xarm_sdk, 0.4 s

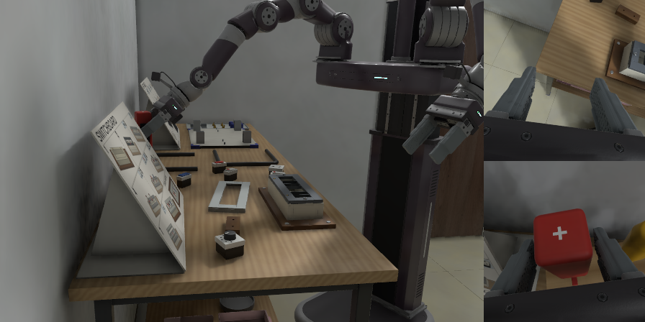R 721 -306 174, 75 -20 -63, -26 -97 -1, 68. L 455 382 214, 64 -25 -73, -35 -94 1, 66. Base. Camera 1261 798 398, -61 -75 -25, -78 63 2
right.set_servo_cartesian([721.3, -306.0, 173.7, -179.2, -51.1, -15.7])
right.set_gripper_position(616)
left.set_servo_cartesian([455.5, 382.4, 214.1, 179.0, -43.3, -19.8])
left.set_gripper_position(601)
base.move(0.0, 0.0, 0.0)

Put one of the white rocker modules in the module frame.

right.set_servo_cartesian([679.3, -294.9, 210.5, -179.1, -51.1, -15.8])
left.set_servo_cartesian([455.4, 382.2, 214.3, 179.0, -43.3, -19.8])
base.move(-0.2, -0.1, 0.0)
